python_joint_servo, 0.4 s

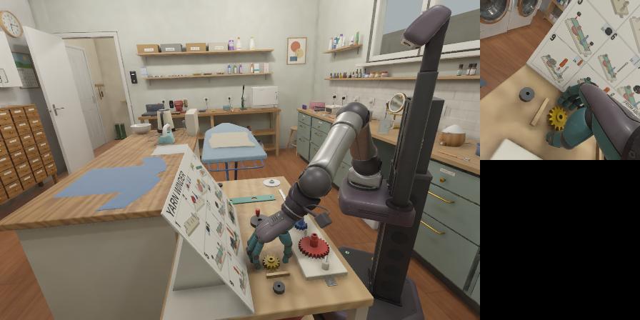R joints -72 46 7 62 -39 48 61, 285 649 16, 0 0 -100, 81 58 0, 59, tips 15 10 124, 21 84 125, 4 84 125, -12 84 122, -28 87 109. Torso joints 498. Base. Camera 132 1104 469, 43 -84 -33, -90 -44 -4
arm.servo_j([-1.261, 0.809, 0.125, 1.086, -0.682, 0.837, 1.062])
arm.gripper.move(0.059)
arm.move_thumb(0.015, 0.010, 0.124)
arm.move_index(0.021, 0.084, 0.125)
arm.move_middle(0.004, 0.084, 0.125)
arm.move_ring(-0.012, 0.084, 0.122)
arm.move_little(-0.028, 0.087, 0.109)
torso.move(0.498)
base.move(0.000, 0.000, 0.000)

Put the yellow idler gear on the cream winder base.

arm.servo_j([-1.262, 0.810, 0.124, 1.088, -0.683, 0.835, 1.065])
arm.gripper.move(0.041)
arm.move_thumb(0.015, 0.022, 0.124)
arm.move_index(0.021, 0.072, 0.125)
arm.move_middle(0.004, 0.072, 0.125)
arm.move_ring(-0.012, 0.072, 0.122)
arm.move_little(-0.028, 0.075, 0.109)
